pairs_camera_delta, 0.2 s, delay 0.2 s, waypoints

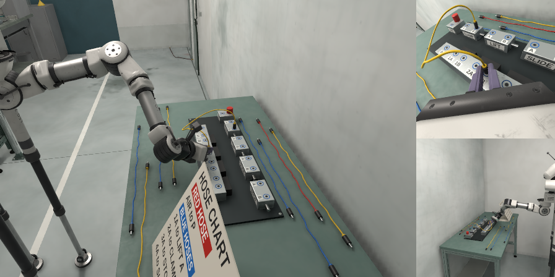R -2 38 999, 53 2 85, 81 30 -51, 13. Base. Camera 648, -2 -84 -55

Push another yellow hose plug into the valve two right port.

position x=+1 y=+13 z=+9 rotation rx=-0.9 ry=-0.7 rz=+0.6 grip=-12
